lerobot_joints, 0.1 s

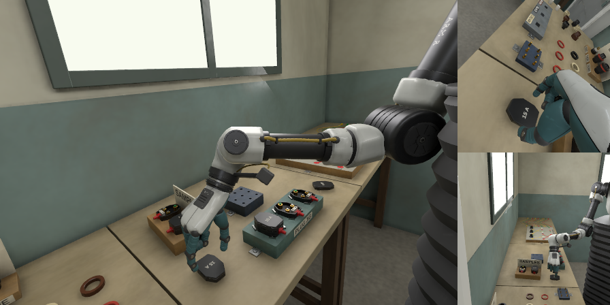R joints 17 2 80 27 -69 -45, 514 -172 44, 0 0 -100, 76 65 0, 39, tips 15 10 124, 15 83 125, 6 43 74, -10 40 66, -21 39 59. Torso joints 455. Base. Camera 451 198 375, 1 -95 -30, -100 2 -9
{"j1.pos": 17.1, "j2.pos": 1.7, "j3.pos": 79.5, "j4.pos": 26.8, "j5.pos": -68.8, "j6.pos": -44.6, "grip.pos": 40, "thumb_x.pos": 15.5, "thumb_y.pos": 9.8, "thumb_z.pos": 124.2, "index_x.pos": 14.7, "index_y.pos": 83.3, "index_z.pos": 125.3, "middle_x.pos": 6.0, "middle_y.pos": 43.4, "middle_z.pos": 74.2, "ring_x.pos": -9.8, "ring_y.pos": 39.8, "ring_z.pos": 66.0, "little_x.pos": -21.0, "little_y.pos": 39.1, "little_z.pos": 59.3, "t1.pos": 455.3, "forward.pos": 0.0, "left.pos": 0.0, "turn_left.pos": 0.0}

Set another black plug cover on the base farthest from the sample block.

{"j1.pos": 17.4, "j2.pos": 1.7, "j3.pos": 78.3, "j4.pos": 26.7, "j5.pos": -67.8, "j6.pos": -44.5, "grip.pos": 40, "thumb_x.pos": 15.3, "thumb_y.pos": 9.0, "thumb_z.pos": 124.3, "index_x.pos": 14.7, "index_y.pos": 83.3, "index_z.pos": 125.3, "middle_x.pos": 6.0, "middle_y.pos": 43.4, "middle_z.pos": 74.3, "ring_x.pos": -9.9, "ring_y.pos": 40.0, "ring_z.pos": 65.4, "little_x.pos": -20.7, "little_y.pos": 39.1, "little_z.pos": 59.4, "t1.pos": 455.3, "forward.pos": -0.1, "left.pos": -0.1, "turn_left.pos": 0.0}
